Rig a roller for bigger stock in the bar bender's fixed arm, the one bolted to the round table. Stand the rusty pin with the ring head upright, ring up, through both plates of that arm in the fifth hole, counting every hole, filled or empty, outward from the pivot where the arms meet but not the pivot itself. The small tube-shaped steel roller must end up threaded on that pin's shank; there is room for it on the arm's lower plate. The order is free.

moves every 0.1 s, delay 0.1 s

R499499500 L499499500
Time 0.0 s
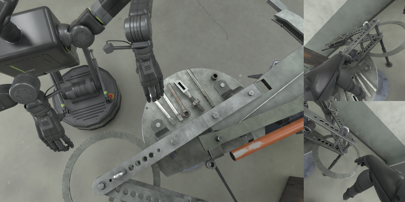C574 R424685273500600500529500404096t515488623i521606624m504606625r487607622l472604602e340639272 L496678313500600500471500596096t515512623i521394624m504394625r487393622l472396602e493649413

Lm500502500
Li498500500m500519499r500511501l500502501
Li496500500m500544485r500542494l502524507
Li495500500m502554462r502563467l506554496
Lm502539457r503549448l507560468
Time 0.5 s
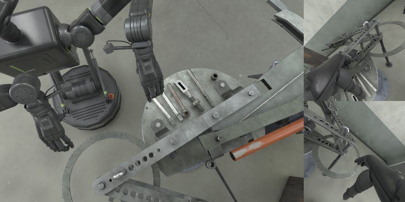C574 R424685273500600500529500404096t515488623i521606624m504606625r487607622l472604602e340639272 L496679313500600500471500596085t515512623i518395624m504430616r487425619l473413608e493649413

Li498500500m502516471r502521458l505536455
Ll501510466
Lm500501494
Li500501500m500500495r500499495l500499494
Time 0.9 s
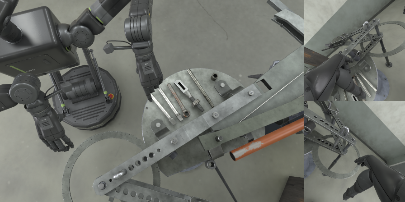C574 R424685273500600500529500404096t515488623i521606624m504606625r487607622l472604602e340639272 L496679313500600500471500596071t515512623i515395624m506456579r490461570l478462564e493649413

R493499499 L503501503499498500500t500494501i500506501r500499496
R485498498 L510504506498495501500t500489501i500511501
R473497496 L519508512496491503500t500488501i500514501
R463496494 L527512516494488504500t500487500i500514500
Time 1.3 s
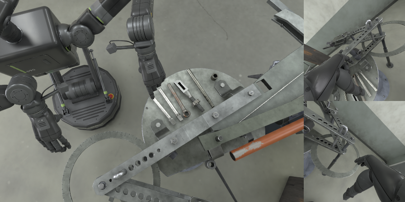C574 R420685273500600500529500404096t515488623i521606624m504606625r487607622l472604602e338639271 L499680315498600498466501594058t515504624i515404625m506456574r490460566l478461560e492650414

R454495492 L534515520492485504500t500488500i500511500
R450495491 L537517521492483504500t500494500i500506500
R449495491 L538518522492482504500i500501500
R453496491 L538518522492482505500t500491500i500509500m500500499r500500499l500500499
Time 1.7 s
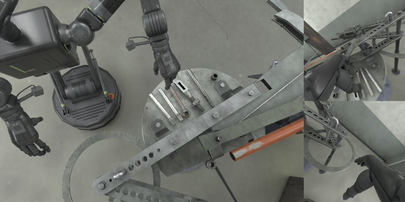C574 R402683269500600500529500404096t515488623i521606624m504606625r487607622l472604602e321641269 L513687322493599486446508584040t515492624i515417625m506456574r490460566l478461560e487655424

R460496492 L540518523492482505500t500498500i500501500m501500500r500500499l501500500
R471497494 L539518522492483505500t500494500i500506500m500500499
R482498496 L539519522492482505500t500502500i500496500m500500501r500500501
R492499498 L539519521492482505500t500501500
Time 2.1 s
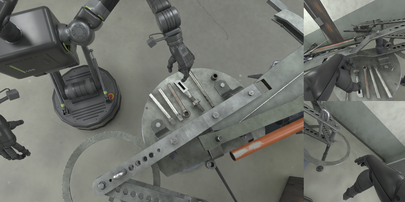C574 R387682267500600500529500404096t515488623i521606624m504606625r487607622l472604602e304644270 L529695331490596472427512567032t515487624i515422625m506456574r490460566l479461559e482657430

L539519522492482504500
L539519522492482504500
L538519521492482505500
L538518521492483505500
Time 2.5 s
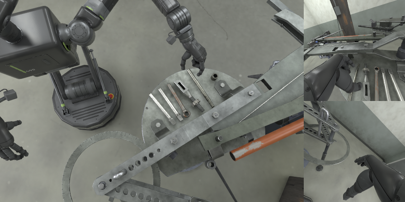C574 R386682267500600500530500404096t515488623i521606624m504606625r487607622l472604602e302644270 L546703339492591459411512544036t515488624i515418625m506456575r490460567l479461560e480659432

L537518521492483505500
L537518521492482505500
L538518521492482504500
L537518520492482504500
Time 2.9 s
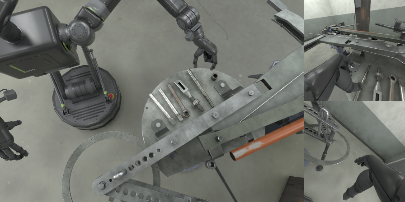C574 R386682267500600500529500404096t515488623i521606624m504606625r487607622l472604602e302644270 L560710346496586448403509523036t515488624i515418625m506456575r490460567l479461560e483661431

L537520520492482505500
L537523519492483505500
L531529513494486504500
L521535504496490502500
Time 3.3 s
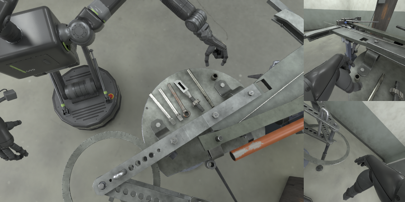C574 R386682267500600500529500404096t515488623i521606624m504606625r487607622l472604602e302644270 L578720355505578438400502495036t515488624i515418625m506456575r490460567l479461560e488664428

L511533497498495501500
L504525495
L500513495500499500500
L499504498
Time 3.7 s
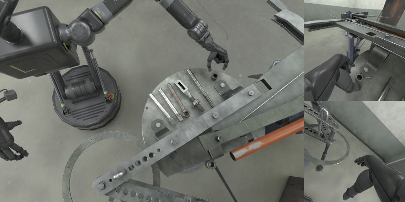C574 R386682267500600500529500404096t515488623i521606624m504606625r487607622l472604602e302644270 L583732354507576436401500488036t515488624i515418625m506456575r490460567l479461560e493667422

hold
hold
L499499500
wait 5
R498499499 L498497499
hold
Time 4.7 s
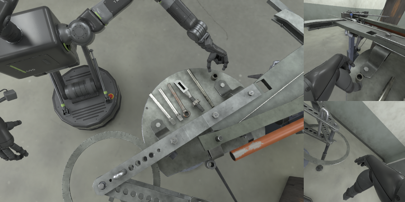C574 R386682267500600500529500404096t515488623i521606624m504606625r487607622l472604602e302644270 L583733354508576436401500488036t515488624i515418625m506456575r490460567l479461560e494667421

hold
hold
R499499500 L499500499
L500505495
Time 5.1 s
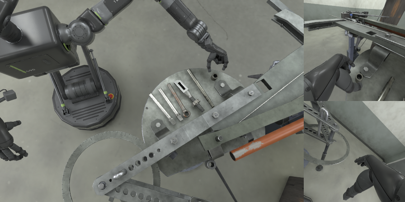C574 R386682266500600500529500404096t515488623i521606624m504606625r487607622l472604602e302645270 L583733354508577436401500488036t515488624i515418625m506456575r490460567l479461560e494666421

L501512491t500497500i500503500
L501517490t500495500i500505500
L501519491t500495500
L500518494m500500499r500500499
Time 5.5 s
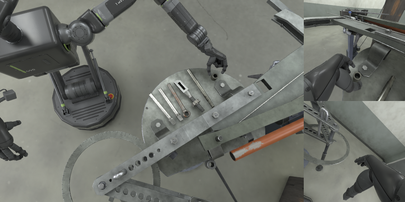C574 R386682266500600500529500404096t515488623i521606624m504606625r487607622l472604602e302644270 L584738351508577436401500488031t515485625i515421625m506456575r490460567l479461560e496667418

L499514496t500493499i500507499m500500498r500500498l500500498
L499507499t500499500i500501500m500500499r500500499l499500500
Lt500494499i500506499m500500499r500500499l500500499
Lt500503500i500498500m500500501r500500501l500500501
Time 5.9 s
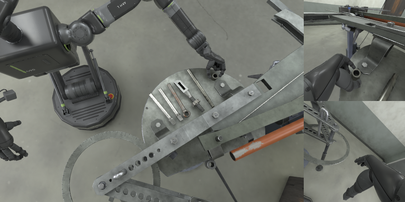C574 R386682266500600500529500404096t515488623i521606624m504606625r487607622l472604602e302644270 L584744349508577436401500488024t515480624i515426625m506456573r490460565l478461559e499668415

Lt500499500i500501500
Lt500497501i500503501
Li500503500
Lt500496500i500504500
Lt499495500i499504500
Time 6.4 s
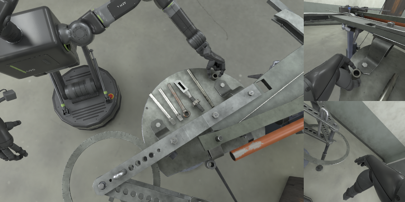C574 R386682266500600500529500404096t515488623i521606624m504606625r487607622l472604602e302644270 L584744349508577436401500488020t516477625i516429625m506456574r490460566l478461560e499669415

Lt499495499
Lt499500500i500502500
Lt501495499i501505499r500500499
Lt502490498i502510498m500500497r500500497l501500498
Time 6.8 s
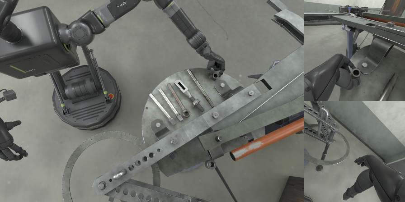C574 R386682266500600500529500404096t515488623i521606624m504606625r487607622l472604602e302644270 L584743349508576436401500488016t515475625i515430626m506456574r490460566l478461560e499669415

Lt502485496i502514496
Lm500500497r500500497l501499497
Lt501485496i501514496m500500497r500500497
Lm500500497r500500497l501500498
Lm500500497r500500497l500500498
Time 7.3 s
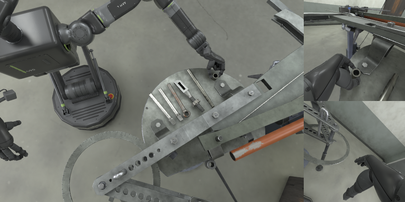C574 R386682266500600500529500404096t515488623i521606624m504606625r487607622l472604602e302644270 L584744349508577436401500488014t515474624i515432625m506456570r490460562l479460556e499669415

Lm500500497r500500497l500500498
L498497499e501497498
L498489499m500500497r500499498l500499498e499491498
L498479500e497487500
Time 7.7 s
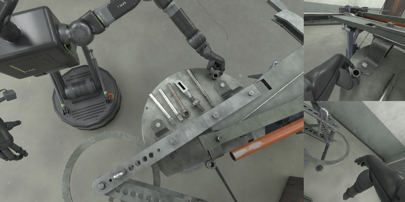C574 R386682267500600500529500404096t515488623i521606624m504606625r487607622l472604602e302644270 L584743349508577436401500488014t515474624i515432625m507456566r490460559l479460554e499668414

L497466499e492487507
L493456496m500499498r500499498l500499498
L482456489
L471463481e486477508
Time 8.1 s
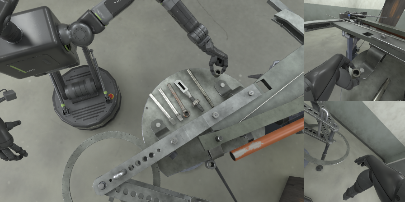C574 R386682266500600500529500404096t515488623i521606624m504606625r487607622l472604602e302644270 L582729348508577436401500487015t515474624i515432625m507456563r490459557l478459551e496662417

L461476473r499498499e487490511
Re499496502 L456488469500500500500
L453496467500500500500
L454496468
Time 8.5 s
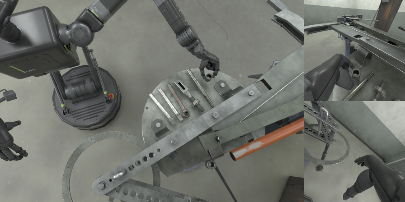C574 R386682266500600500530500404096t515488623i521606624m504606625r487607622l472604602e302644270 L566721338508577437401500487015t515474624i515432625m507455563r490457556l478458551e491658421

L454498469
L454498468500500500500
L453499468
L453499468
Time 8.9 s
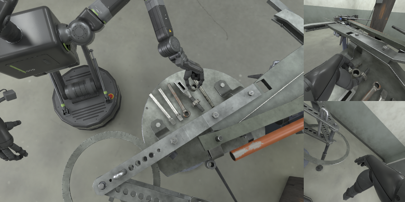C574 R386682267500600500529500404096t515488623i521606624m504606625r487607622l472604602e301643271 L547720325509577437401500487015t515474624i515432625m507455563r490457556l478458551e491663424

L454498469
L454498468500500500500
L453498468
L454499468
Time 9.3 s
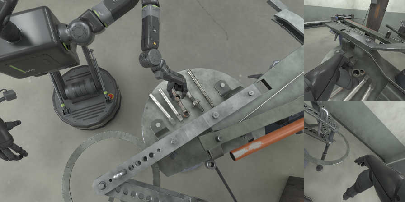C574 R386682267500600500529500404096t515488623i521606624m504606625r487607622l472604602e302643271 L528720312509577437401501486015t515474624i515432625m507455563r490457556l478458551e497668418

L454499468500500500500
L454499468
L453498469
L454498468
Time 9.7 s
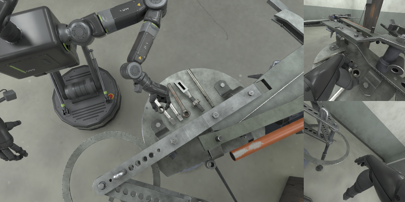C574 R386682266500600500529500404096t515488623i521606624m504606625r487607622l472604602e302643271 L510720300509577437401501486015t515474624i515432625m507455563r490457556l478458551e506677402

L456499465
L461500461500499500500e507534426
L471502456e499527429
L479504450
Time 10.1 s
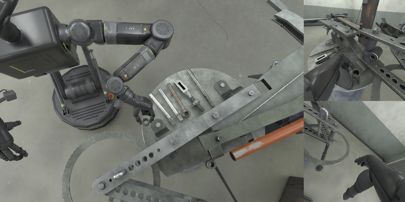C574 R386682266500600500529500404096t515488623i521606624m504606625r487607622l472604602e302643271 L493720285510577437401500485015t515474624i515432625m507455563r490457556l478458551e512691375

L488505449
L494506451
L500504457
L505504464e492503476
